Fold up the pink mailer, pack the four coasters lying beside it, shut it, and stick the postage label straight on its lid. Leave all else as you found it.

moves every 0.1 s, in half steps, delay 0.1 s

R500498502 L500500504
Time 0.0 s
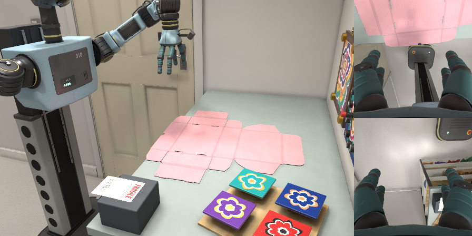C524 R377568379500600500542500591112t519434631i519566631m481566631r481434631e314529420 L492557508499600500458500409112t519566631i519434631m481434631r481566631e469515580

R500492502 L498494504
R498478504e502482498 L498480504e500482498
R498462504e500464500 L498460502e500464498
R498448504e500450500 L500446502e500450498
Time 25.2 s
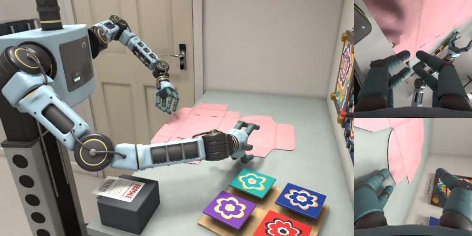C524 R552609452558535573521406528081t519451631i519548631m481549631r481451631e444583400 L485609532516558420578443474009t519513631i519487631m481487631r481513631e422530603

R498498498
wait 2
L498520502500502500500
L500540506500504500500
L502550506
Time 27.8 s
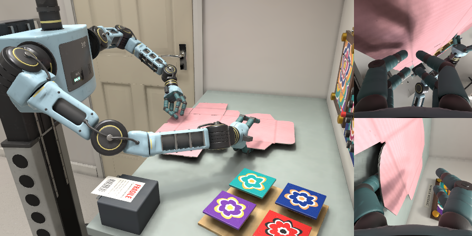C524 R557611470560535572521406527081t519451631i519548631m481549631r481451631e450580412 L495614528513558419577443472012t519513631i519484632m481487631r481513631e428543601

Rt500501500 L554530472e544554473
L529534484
L513532493
hold
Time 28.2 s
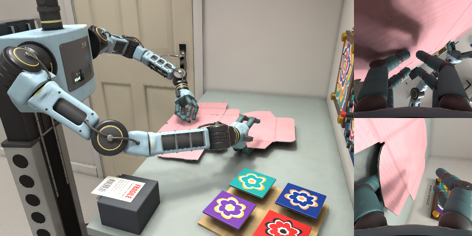C524 R557611470560535572521406527081t519451631i519548631m481549631r481451631e450580412 L506617523514557419577442472008t519513631i519488630m481487631r481513631e436552597

L500514498i500495502
Li500492504
R500500500 Li500490505
Li500488505
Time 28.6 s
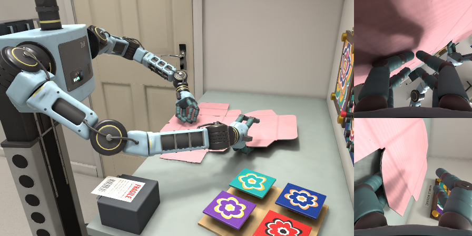C524 R557611469560534572521406527081t519451631i519548631m481549631r481451631e450580412 L506619523514558419577442472002t519513631i519495628m481487631r481513631e436554596

Li500486506
Li500484506
R492484503493494491500 Li500482506
R481460511480478477500 Li500481506
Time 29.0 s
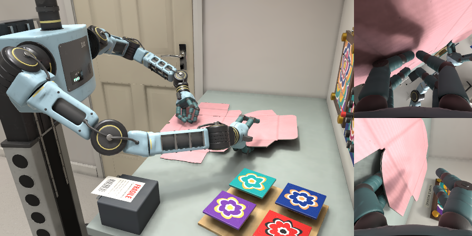C524 R557611470560534572521406527082t519451631i519548631m481549631r481451631e450580412 L506619523514558420577442472002t519513631i519495628m481487631r481513631e436554596

R465440518467466460500 Li500480507
R452430521459458451500 Li500478507
R442434522460454447500t500502500 Li500477507
R436438522460452447500 Li500475507
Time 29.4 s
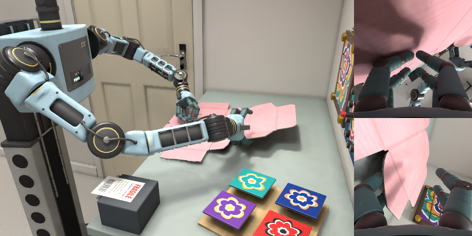C524 R552603472555535576498410543082t519450631i519548631m481549631r481451631e449580407 L506619523515558420577442472002t519513631i519494628m481487631r481513631e436554596

R430446523462452447500t500503500 Li500474507
R424450523464454447500 Li500472507
R418456522465456449500t500504500r500501500 Li500471507
R412462522467456452500 Li500469507
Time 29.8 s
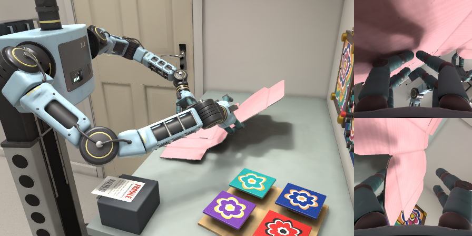C524 R541594476545537581459428556083t519450631i519548631m481549631r481451631e447581400 L506619523515558420576442472002t519513631i519494628m481487631r481513631e436554596

R408470522467458452500t500505500 Li500468507
R406480524469458454500e476506466 Li500467507
R404490523469458454500t500505500 Li500466507
R402500521471456454500 Li500466506
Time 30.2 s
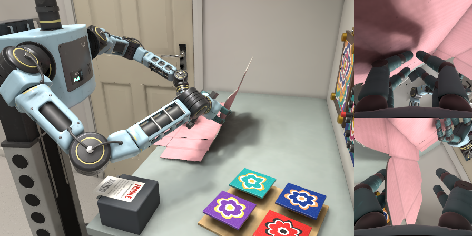C524 R526589479537542583428456554082t519450631i519548631m481549631r481451631e443581393 L507619523515558420576442472004t519513631i519492629m481487631r481513631e436554596

R402510521473458454500 Li500466505
R404520519477462456500t500504501 Li500465505
R408530520479466458500 Li500464505
R412538520481470461500 Li500464505
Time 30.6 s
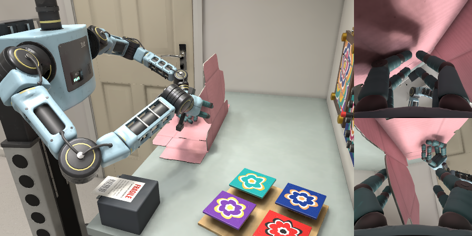C524 R510590483529546584409486540081t519452631i519548631m481549631r481451631e438582387 L507618523515558420576442472006t519513631i519491630m481487631r481513631e436554596

R416548520483474461500 Li500463505
R421556519483474463500
R443546514488482473500t500502500 Li500462504
R477518506495492490500 Li500461504
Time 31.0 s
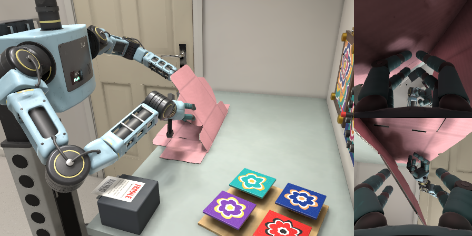C524 R496598486527549583404512525080t519453631i519548631m481549631r481451631e432585383 L507618523515558420576441472006t519513631i519490630m481487631r481513631e436554596

R526480494505508514500t500501500
R575448481515522537500 Li500461504
R612436474526534554500 Li500460504
R632442471534544564500t500500501
